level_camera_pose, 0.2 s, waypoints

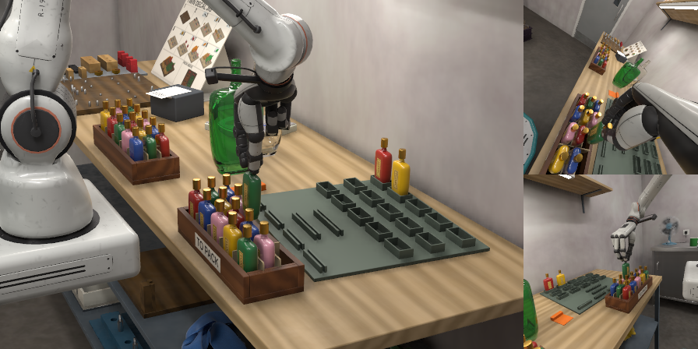R -15 542 1527, 0 100 5, -19 -5 98, 5, tips 22 52 177, 34 79 178, 9 79 178, -15 61 80, -31 59 72. Base. Camera 742, 0 35 94, 100 0 0
R496636632500600505481495598005t500500500i500500500m500500500r500500500l500500500 B500500500

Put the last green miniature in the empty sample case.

R496638632502600504474497596000t499510497i499495499m499495498l501500500
